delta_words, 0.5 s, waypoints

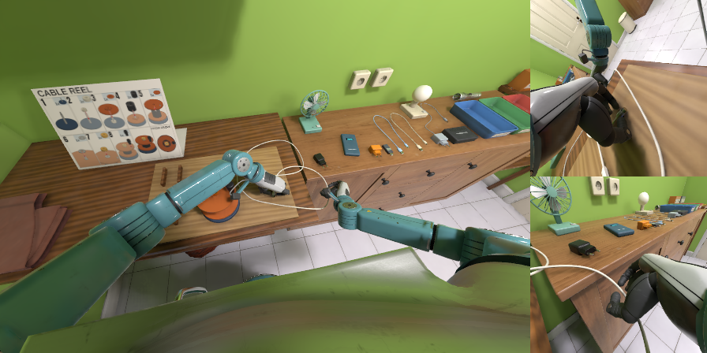R 258 651 385, -40 75 53, 80 0 61, 7, tips 18 31 106, 18 63 108, 6 43 74. L 32 579 318, 4 99 17, -99 2 11, 11, tips 17 -29 106, 18 -65 108, 6 -44 74. Base. Camera 1413, 0 83 56, 100 0 0

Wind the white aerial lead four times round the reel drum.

R right 0 tipaway 0 close 7t500505500i501495500m500500500 L down 4 close 7t501496500i501505500m500500500 B500500500
